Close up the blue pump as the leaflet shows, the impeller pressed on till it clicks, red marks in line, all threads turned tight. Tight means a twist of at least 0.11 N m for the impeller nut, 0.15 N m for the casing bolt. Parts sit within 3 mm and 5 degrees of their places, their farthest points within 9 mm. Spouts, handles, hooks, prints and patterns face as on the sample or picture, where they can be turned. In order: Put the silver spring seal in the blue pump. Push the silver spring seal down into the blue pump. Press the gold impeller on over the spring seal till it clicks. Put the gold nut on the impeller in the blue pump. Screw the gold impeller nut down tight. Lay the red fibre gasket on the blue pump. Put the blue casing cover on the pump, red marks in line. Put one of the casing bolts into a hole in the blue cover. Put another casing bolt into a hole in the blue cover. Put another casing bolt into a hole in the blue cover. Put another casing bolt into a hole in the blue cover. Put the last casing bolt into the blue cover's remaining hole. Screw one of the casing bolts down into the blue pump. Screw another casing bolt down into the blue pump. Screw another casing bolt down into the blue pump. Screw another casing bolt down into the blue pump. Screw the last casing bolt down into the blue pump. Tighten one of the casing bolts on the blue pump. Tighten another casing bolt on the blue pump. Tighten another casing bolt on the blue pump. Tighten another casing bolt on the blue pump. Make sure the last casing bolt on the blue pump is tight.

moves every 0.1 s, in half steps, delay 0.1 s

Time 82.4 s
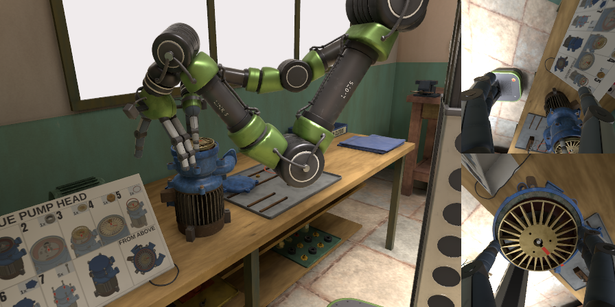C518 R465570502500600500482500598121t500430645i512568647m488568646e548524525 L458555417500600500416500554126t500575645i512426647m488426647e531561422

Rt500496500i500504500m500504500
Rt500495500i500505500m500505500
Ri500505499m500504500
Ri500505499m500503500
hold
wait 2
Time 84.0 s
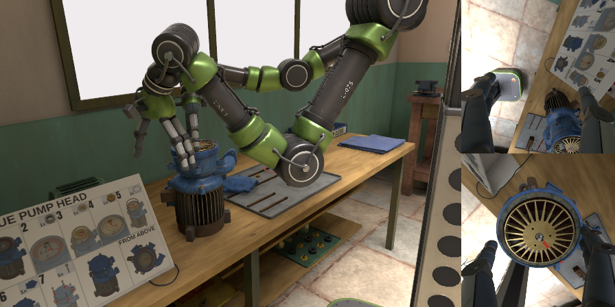C518 R465567501500600501482499598126t500424645i512573647m488574647e548523524 L457555417500600500416500554126t500575645i512426647m488426647e531561422

hold
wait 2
Rt500501499i500501499m500500499
Rt500506501i500495501m500493502
Rt500521506i500485504m500485504
Rt500521505m500485504
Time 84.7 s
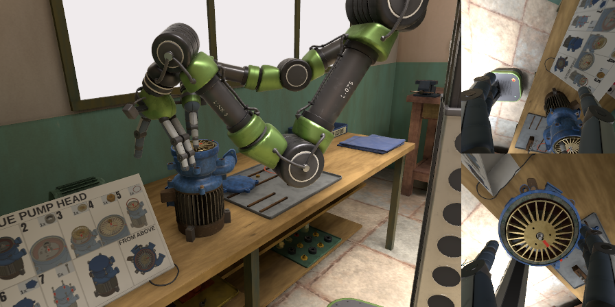C518 R465567501499600502482498598121t500431647i512569648m488568648e548523524 L457555417500600500416500554126t500575645i512426647m488426647e531561422

Rt500521504i500485503m500485503
Rt500521502i500485502m500485502
Rt500520501i500485502m500485502
Rt500516499i500485501m500485501
Rt500511498i500485500m500485500
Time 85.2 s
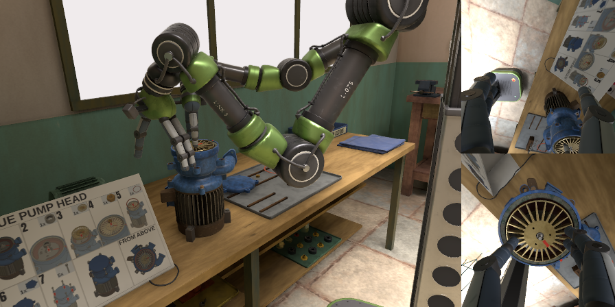C518 R465567501499600502482498598066t500463651i512547652m488545652e548523524 L457555417500600500416500554126t500575645i512426647m488426647e531561422

Rt500508498i500485500m500486500
Rt500508497i500488499m500489499
Rt500508497i500490499m500492499
Rt500507496i500493498m500494498
Rt500504498i500495498m500495498
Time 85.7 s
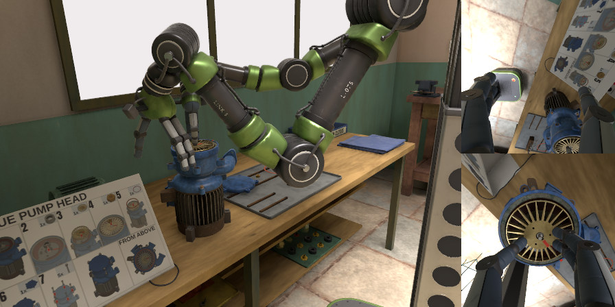C518 R465567501499600502482498598037t500476647i512529651m488529651e548523524 L457555417500600500416500554126t500575645i512426647m488426647e531561422

R504504500i500496498m500496498
R503516502i500496498m500496498
R503526502i500496498m500496498
R503530502i500496498m500496498
R503526502
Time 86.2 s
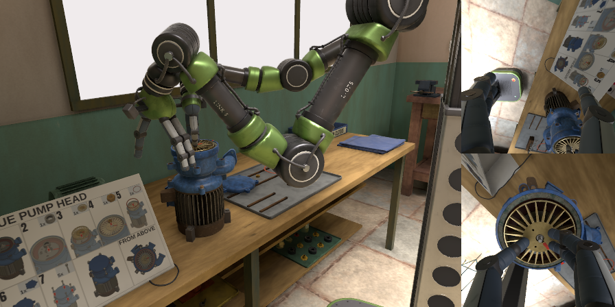C518 R465570501499600502482498598029t500477646i512523647m488523647e548524524 L458555417500600500416500554126t500575645i512426647m488426647e531561422

R504528500t500501500i500497499
R504530500i500499499m500497499
R503534502
R503536502t500500501
Rt500500502
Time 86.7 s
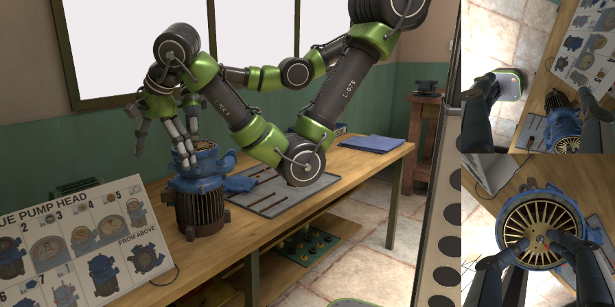C518 R465570501499600501482499598027t500478645i512521646m488524646e548523524 L458554417500600500416500554126t500575645i512426647m488426647e531561422

R505536503i500501501m500497500
hold
R505538503
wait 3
R501502503t500499500m500500501
R506500506t500503499i500497499m500497500
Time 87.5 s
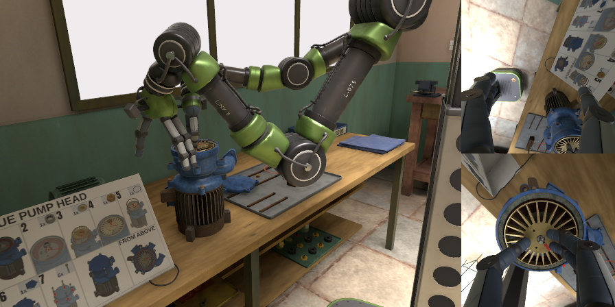C518 R465570501499600501482499598027t500479645i512521646m488525646e548523524 L458554417500600500416500554126t500575645i512426647m488426647e531561422

R513482520502502501500t500507498i500494499m500494499
R527464543500504507500t500509497i500493498m500493498
R546460574499510516500t500506498
R566472598498516522500t500493502i500504501m500501501
R574490615498522522500
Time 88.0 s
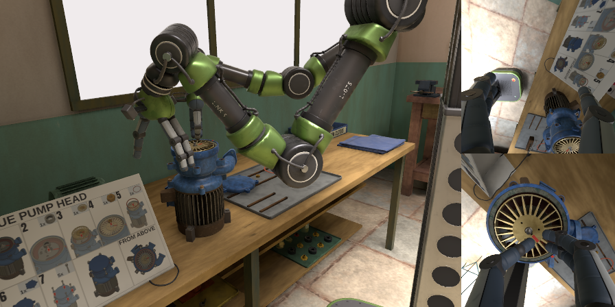C518 R470565511493600501487498599014t500485643i512515645m488518645e555535529 L457555417500600500416500554126t500575645i512426647m488426647e531561422

R576498620499526521500
R572506623499530516500t500497501
R570514622499532509500
R571526620498536503500i500501500
R568538618498538496500
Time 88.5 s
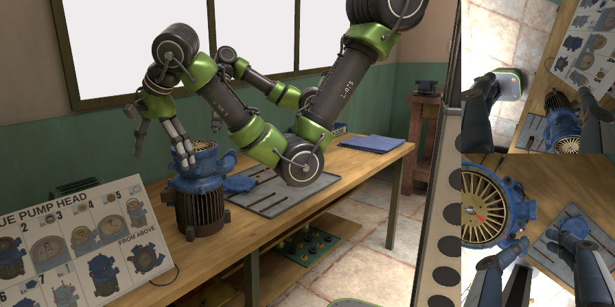C518 R484567536482598502508499600026t500478645i512520646m488521646e571552540 L457555417500600500416500554126t500575645i512426647m488426647e531561422

R566550614497538489500
R562562609496540483500
R557572602497540479500
R555582598496540476500
R552586594497540479500
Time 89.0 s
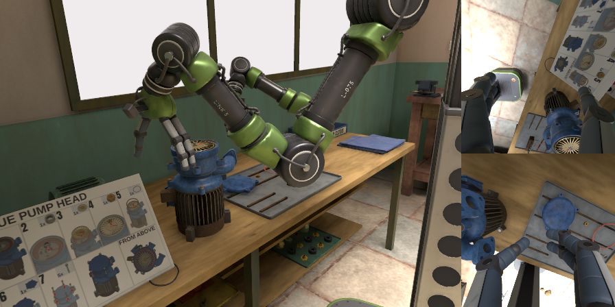C518 R496580558494600503535499594026t500478645i512521646m488521646e581558547 L457555417500600500416500554126t500575645i512426647m488426647e531561422

R552590594498540485500
R553590592499540490500
R555590593500538496500
R555590593501538498500
R555592593503536499500
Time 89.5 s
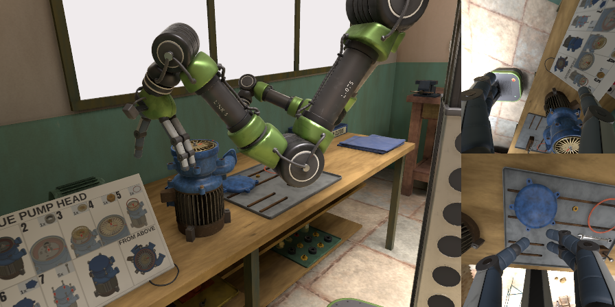C518 R507599577503600502560497580026t500478646i512521646m488521646e591562551 L457555417500600500416500554126t500575645i512426647m488426647e531561422

R553590592503534499500
R553590592503532499500
R553588589502528501500
R552586587502526501500
R546574578502520501500
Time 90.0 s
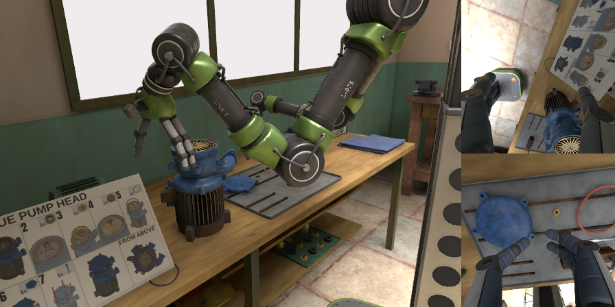C518 R517617596503600502576496565026t500478646i512521646m488521646e598565555 L457555417500600500416500554126t500575645i512426647m488426647e531561422

R538562564502516501500
R527546547
R520532532
R512516519
hold
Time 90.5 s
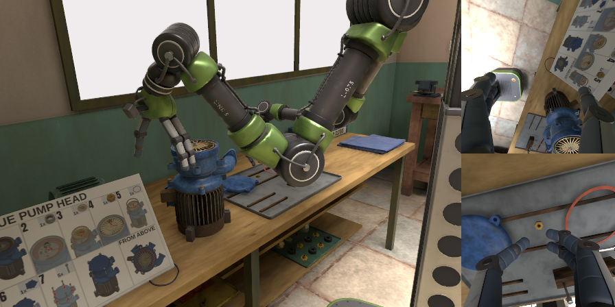C518 R522627606503600502580496559026t500478646i512521646m488521646e600564558 L457555417500600500416500554126t500575645i512426647m488426647e531561422

hold
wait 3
R501500498
R499500497
hold
hold
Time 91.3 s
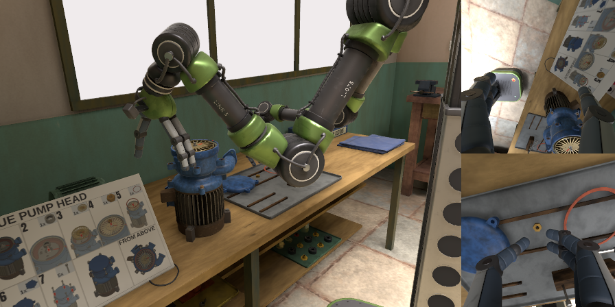C518 R522627606503600502580496559026t500478646i512521646m488521646e600564558 L457555417500600500416500554126t500575645i512426647m488426647e531561422

hold
R502502501500506500500
R502506501500512500500
R502512501500524500500
R502516501500532500500
R502520501500540500500
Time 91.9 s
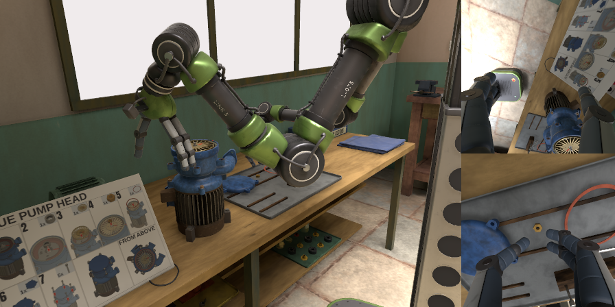C518 R522629606504600502585496553026t500478646i512521646m488521646e600565557 L457555417500600500416500554126t500575645i512426647m488426647e531561422

R500524500500544500500
R500526500500546500500
R502526501500546500500
R502524501500544500500
R502524501502540501500
